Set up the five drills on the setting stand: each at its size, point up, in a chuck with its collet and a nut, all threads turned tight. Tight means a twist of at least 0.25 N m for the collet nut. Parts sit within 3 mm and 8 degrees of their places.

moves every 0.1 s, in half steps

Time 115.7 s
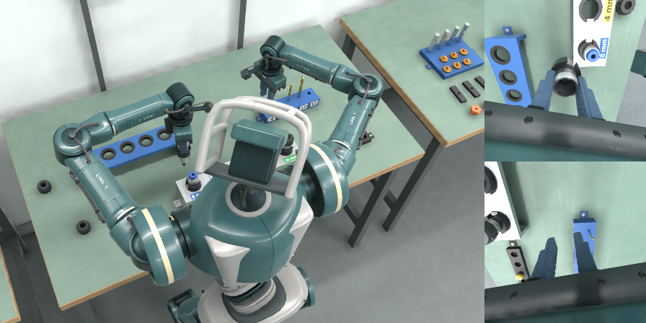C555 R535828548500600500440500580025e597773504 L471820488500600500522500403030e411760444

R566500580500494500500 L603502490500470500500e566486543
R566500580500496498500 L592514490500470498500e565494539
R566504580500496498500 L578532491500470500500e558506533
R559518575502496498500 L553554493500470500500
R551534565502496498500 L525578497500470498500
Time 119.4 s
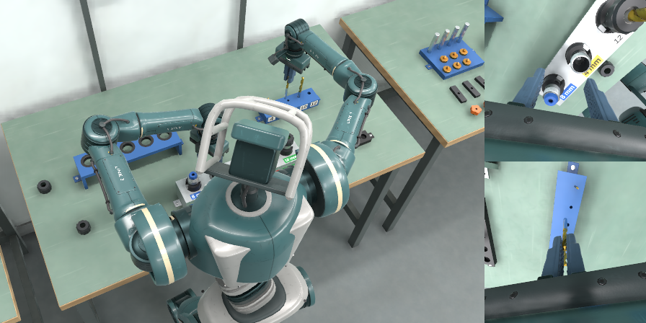C555 R551830568500600500423500563007e594774506 L486835485499600501579502439058e421764452

R435474422500478500500 L397506496498476500500
R434480418500478502500 L394506497498474500500
R432480417498478502500 L395508495500474500500e435498443
R432480417498480500500 L394512497500476500500e441498442
R430480417498480500500 L394514497500476500500
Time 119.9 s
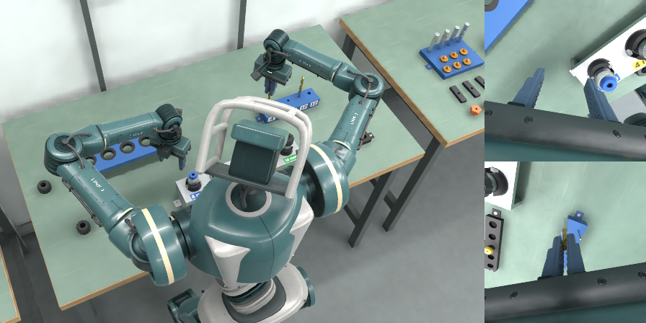C555 R534824546500600500412500547007e596772504 L457837484500600501591501459058e402764437

R432480417498478502500 L394516497500476500500
R432482419500478502500e477486509 L395518495500476502500
R432482419500478500500e471484512 L394518497500474502500
R432480417498478500500e460488516 L394518497500474500500
R434480418498480500500e458488515 L394518497500476500500
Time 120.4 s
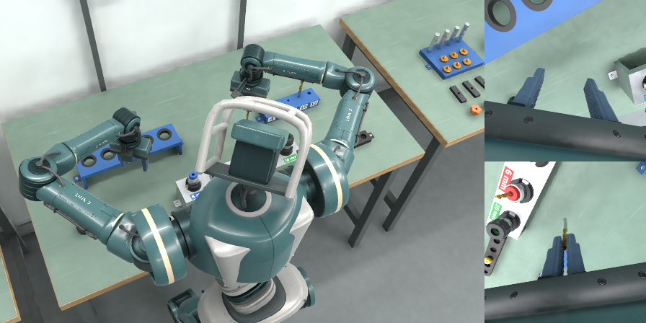C555 R516819524500600500404500528007e589769507 L429841483500600501598500481058e391767422

R434482418498480500500e449484515 L394518497500476500500
R434480420500478502500 L397518496500476502500
R432480419500478502500 L397518496500474502500
R434482420500478500500 L394518497500474500500
R434480420498478500500 L394518497500476500500
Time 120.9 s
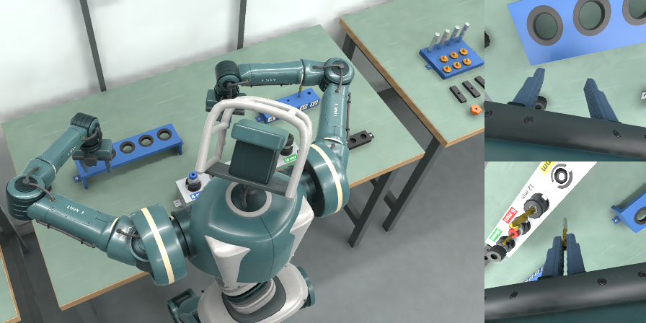C555 R498814503501600500400501508007e573765511 L401846482500600500600500505058e386771412

R434480418498478500500 L394518497500476500500
R434482418500478500500e416478498 L396518497500476502500
R434486420500480502500e414476491 L398520496500476502500
R440494427500480502500 L400530496500476500500
R452506440500478500500 L406546498500474500500
